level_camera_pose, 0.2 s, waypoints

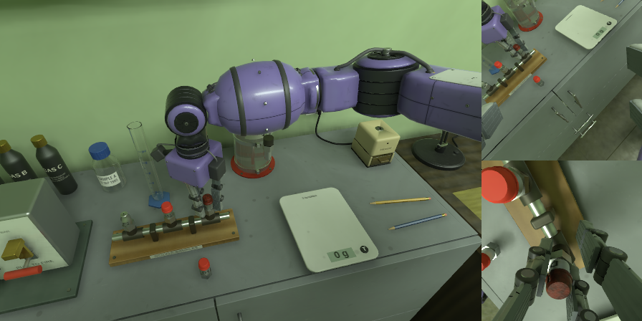R -102 503 426, 0 100 0, 45 0 90, 22. L -33 254 40, 22 63 75, 92 13 -38, 128. Camera 1456, -2 66 75, 100 3 0
R475626357500600500545500590022 L492563260522563575592513462128

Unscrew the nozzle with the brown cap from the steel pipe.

R474626356500600500524500597000
